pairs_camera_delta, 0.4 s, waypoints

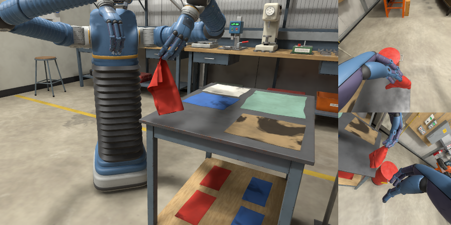R -210 -253 932, -4 92 38, 50 35 -79, 42, tips 15 13 144, 23 70 142, 6 70 142, -11 70 137. L -23 -210 850, -55 69 48, -3 -59 81, 0, tips 14 -39 144, 23 -46 142, 6 -50 143, -11 -42 137. Camera 1141, 2 -94 -34

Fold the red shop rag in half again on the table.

R: position x=+0 y=+0 z=-1 rotation rx=+0.1 ry=+0.3 rz=+0.2 grip=+1 thumb thumb_x=+0 thumb_y=+1 thumb_z=+0 index index_x=+0 index_y=-1 index_z=+0 middle middle_x=+0 middle_y=-1 middle_z=+0 ring ring_x=+0 ring_y=+0 ring_z=+0 | L: position x=-7 y=+17 z=-6 rotation rx=-0.2 ry=+0.0 rz=+0.0 thumb thumb_x=+2 thumb_y=-15 thumb_z=-2 index index_x=-2 index_y=+7 index_z=-3 middle middle_x=+0 middle_y=+6 middle_z=-3
